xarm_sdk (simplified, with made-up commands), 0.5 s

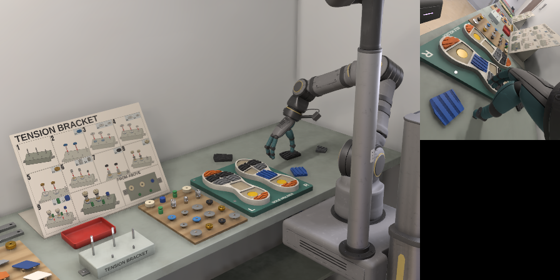R 430 -75 70, -1 -8 -100, 25 97 -8, 63, tips 12 2 105, 18 78 106, 3 77 106. Base. Camera -843 1228 844, 73 -57 -37, -63 -78 -4
arm.set_servo_cartesian([430.1, -75.1, 69.7, -175.5, 0.4, 165.5])
arm.set_gripper_position(666)
arm.move_thumb(12.4, 1.6, 104.5)
arm.move_index(17.9, 77.5, 105.6)
arm.move_middle(3.4, 77.1, 105.6)
base.move(0.0, 0.0, 0.0)

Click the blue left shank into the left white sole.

arm.set_servo_cartesian([400.6, -128.4, 55.7, -179.7, 0.2, 153.9])
arm.set_gripper_position(670)
arm.move_thumb(12.5, 1.1, 104.5)
arm.move_index(18.2, 77.5, 105.4)
arm.move_middle(3.4, 77.5, 105.6)
